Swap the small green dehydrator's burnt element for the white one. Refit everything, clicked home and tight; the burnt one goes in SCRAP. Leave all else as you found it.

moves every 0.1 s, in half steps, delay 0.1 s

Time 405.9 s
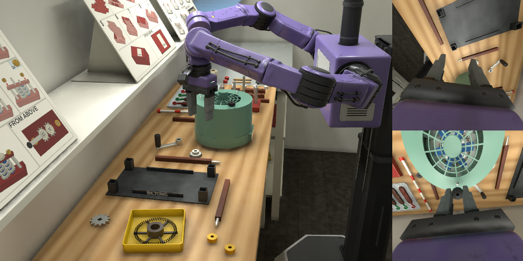C524 R499619624500600500485500401026e563568679 L499618543500600500425500567055e569582500

R503516499
R503534499
R502544501
R501542503
R501534503
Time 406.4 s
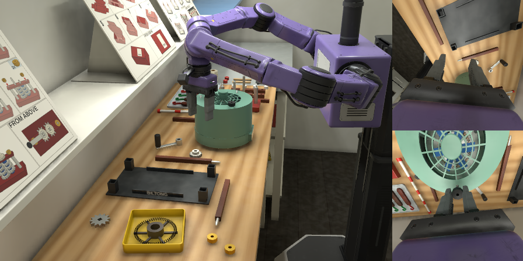C524 R500625624500600500485500401026e561570681 L499618543500600500425500567055e569582500

R502528501
R500518500
R500508500
hold
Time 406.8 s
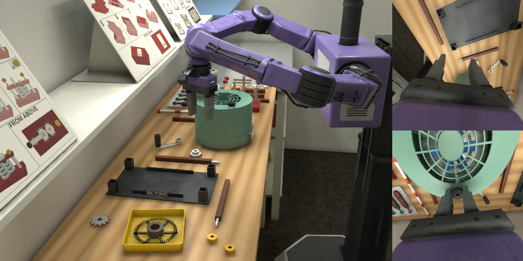C524 R500630625500600500485500401026e561572682 L499617543500600500425500567055e569582500

hold
R500504500500546500500
R500504500500594500500
R500504500500624500500
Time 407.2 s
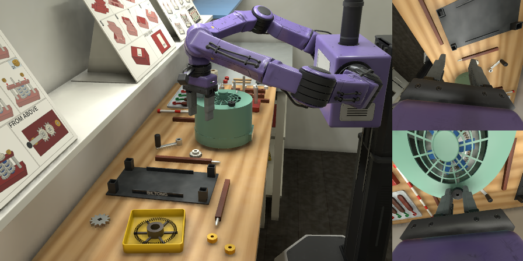C524 R500630625500600500459500409026e561572682 L499618543500600500425500567055e569582500

R500504500500630500500
R500504500500630500500
R500504500500630500500
R500504500500630500500
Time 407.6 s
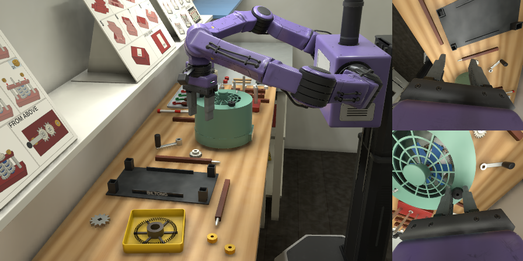C524 R500630624500600500404500471026e561572682 L499618543500600500425500567055e569582500

R502504501500630500500
R502504501500630500500
R502504501500632500500
R502504501500632500500
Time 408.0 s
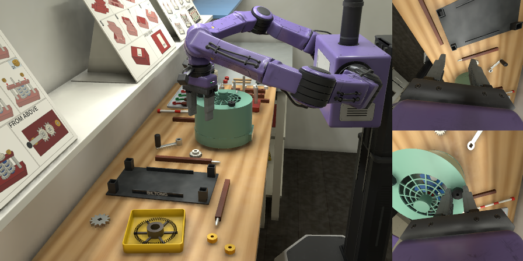C524 R500630624500600500416500553026e561572683 L499618543500600500425500567055e569582500

R502504501500630500500
R503504499500630500500
R503504499500630500500
R503504499501630498500
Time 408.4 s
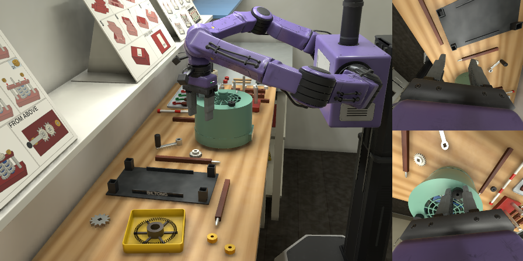C524 R500630625500600500485500599026e561573683 L499618543500600500425500567055e569582500

R503504499501630498500
R503504499500630500500
R503504499500630500500
R503504499499630497500
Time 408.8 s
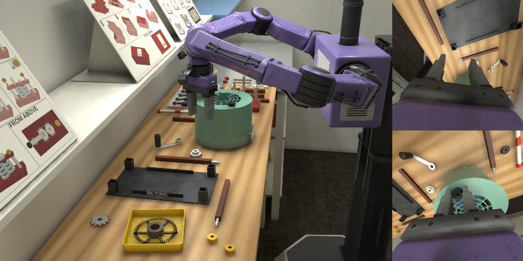C524 R500630625499600500565500576026e560573683 L499618543500600500425500567055e569582500

R501504498498632499500
R501504498498632499500
R501504498500630500500
R501504498500630500500
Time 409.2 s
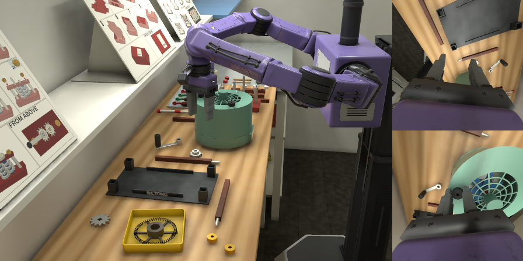C524 R500630625500600500600500500026e560574683 L499617543500600500425500567055e569582500

R501504498498630499500
R501504498498630499500
R501504498500622500500
R501504498500584500500
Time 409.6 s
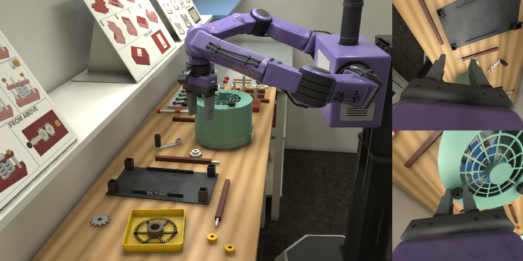C524 R500630625500600500567500426026e560575683 L499617543500600500425500567055e569582500

hold
hold
hold
R501504498500500500513
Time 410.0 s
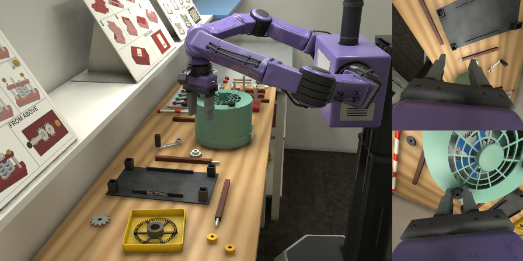C524 R500630625500600500554500416026e560575683 L499617543500600500425500567055e569582500

hold
hold
hold
R499498502500494500500
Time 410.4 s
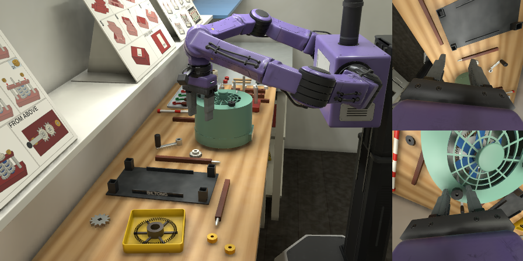C524 R500631624500600500554500416039e560575683 L499618543500600500425500567055e569582500

R499498502500454500500
R502498501500410500500
R502500501500382500500
R500500500500376500500
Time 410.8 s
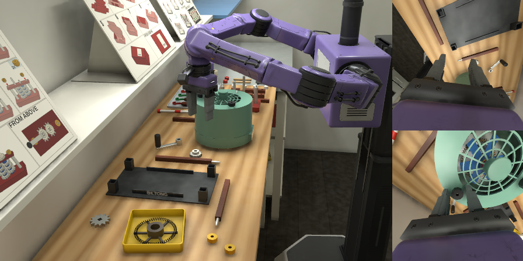C524 R500630624500600500587500450039e560575683 L499618543500600500425500567055e569582500

R500500500500374500500
R500500500500374500500
R500500500500374500500
R500500500500374500500
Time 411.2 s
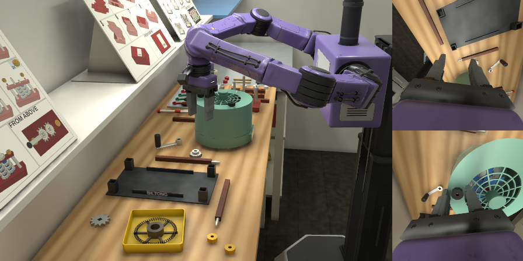C524 R500631624500600500595500531039e560574683 L499618543500600500425500567055e569582500

R500500500500374500500
R500500500500374500500
R500498500500374500500
R500498500500374500500
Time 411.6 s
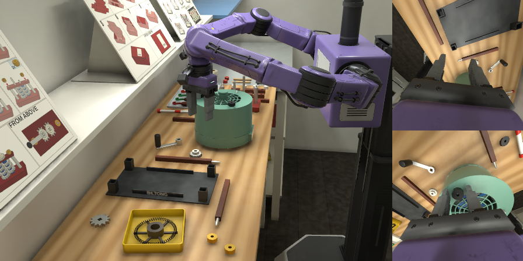C524 R500631624500600500541500591039e560574683 L499618543500600500425500567055e569582500

R500500500500374500500
R502500501500374500500
R502500501500374500500
R500500500500374500500
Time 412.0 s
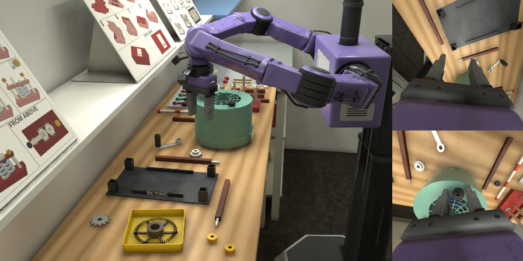C524 R500630624500600500459500591039e560573682 L499618543500600500425500567055e569582500

R500500500500374500500
R500500500500374500500
R500500500498374499500
R500500500498374499500
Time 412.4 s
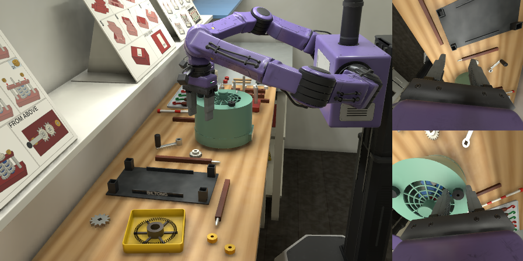C524 R500631624500600500405500531039e560573682 L499618543500600500425500567055e569582500

R499500502500374500500
R500500500500374500500
R500500500500374500500
R500500500500382500500
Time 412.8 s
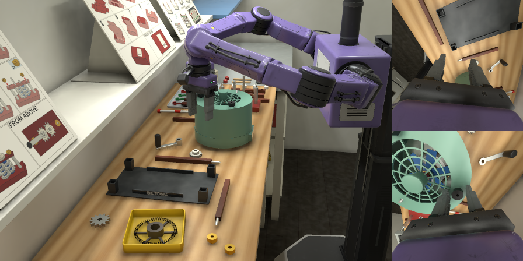C524 R500631624500600500413500450039e561573682 L499618543500600500425500567055e569582500

R502500501500420500500
R502498501500464500461
hold
hold
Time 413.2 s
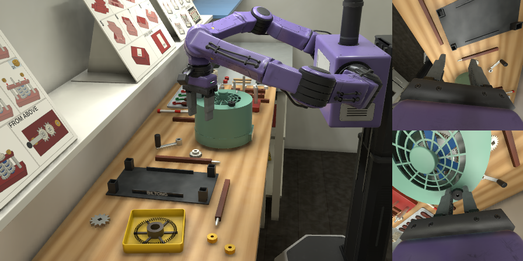C524 R500631624500600500436500423025e561573683 L499618543500600500425500567055e569582500

hold
R500500500500508500500
R500500500500546500500
R500500500500590500500
R500500500500618500500
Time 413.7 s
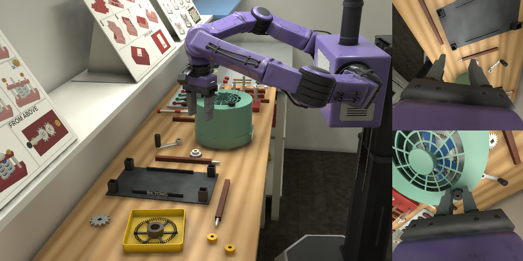C524 R500631624500600500423500436025e561573683 L499618543500600500425500567055e569582500

R500500500500626500500
R500500500500626500500
R500500500500626500500
R502500501500626500500
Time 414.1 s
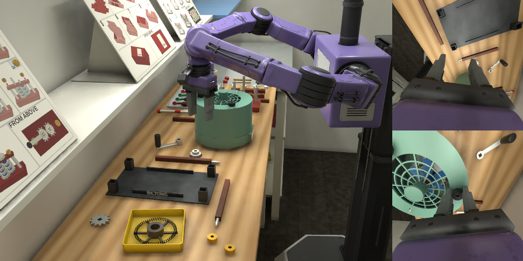C524 R500631624500600500401500513025e560573683 L499618543500600500425500567055e569582500

R502500501500626500500
R502500501500626500500
R502500501500626500500
R502500501500626500500
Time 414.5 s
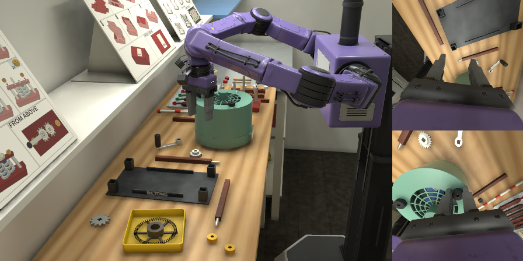C524 R500631624500600500443500582025e560574683 L499618543500600500425500567055e569582500

R502500501500626500500
R503500499500626500500
R503500499500626500500
R503500499498626499500
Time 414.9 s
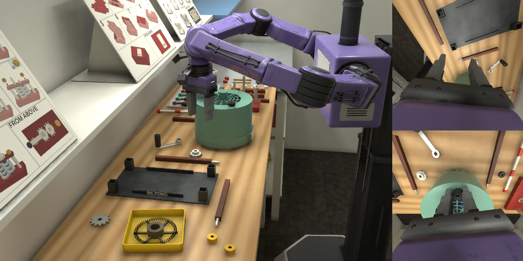C524 R500631625500600501523499597025e560574683 L499618543500600500425500567055e569582500

R503500499498626499500
R503500499500626500500
R503500499500626500500e502496501
R503500497499626502500
